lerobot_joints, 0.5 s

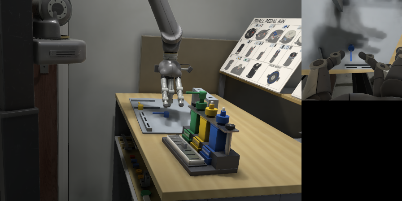R joints 6 41 -17 116 14 30 77, 503 -176 904, -1 -3 -100, -54 -84 3, 41, tips 0 -33 176, 30 124 157, 0 31 178, -30 119 162. Torso joints 866. Base. Camera -450 -1146 1234, 64 73 -24, 76 -65 6
{"j1.pos": 6.0, "j2.pos": 41.5, "j3.pos": -16.8, "j4.pos": 115.6, "j5.pos": 13.7, "j6.pos": 29.9, "j7.pos": 76.7, "grip.pos": 27, "thumb_x.pos": 0.0, "thumb_y.pos": -33.0, "thumb_z.pos": 175.8, "index_x.pos": 30.3, "index_y.pos": 124.4, "index_z.pos": 156.8, "middle_x.pos": 0.0, "middle_y.pos": 31.2, "middle_z.pos": 177.9, "ring_x.pos": -30.3, "ring_y.pos": 118.8, "ring_z.pos": 162.1, "t1.pos": 866.2, "forward.pos": 0.0, "left.pos": 0.0, "turn_left.pos": 0.0}

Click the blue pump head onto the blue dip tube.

{"j1.pos": 7.2, "j2.pos": 43.8, "j3.pos": -15.5, "j4.pos": 115.1, "j5.pos": 15.0, "j6.pos": 27.6, "j7.pos": 76.0, "grip.pos": 27, "thumb_x.pos": 0.0, "thumb_y.pos": -32.9, "thumb_z.pos": 175.9, "index_x.pos": 30.3, "index_y.pos": 124.5, "index_z.pos": 156.7, "middle_x.pos": 0.0, "middle_y.pos": 31.4, "middle_z.pos": 177.8, "ring_x.pos": -30.3, "ring_y.pos": 124.4, "ring_z.pos": 156.5, "t1.pos": 866.1, "forward.pos": -0.1, "left.pos": 0.0, "turn_left.pos": 0.0}
